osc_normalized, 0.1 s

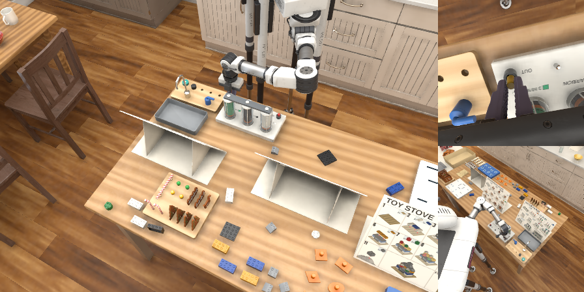R 333 -371 916, 0 0 -100, 64 77 0, 11. Base. Camera 1521 -589 2249, -56 6 -82, 21 97 -8

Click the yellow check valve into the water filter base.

[0.000, 0.002, -0.022, 0.000, 0.000, 0.000, 1.00, 0.000, 0.000, 0.000]
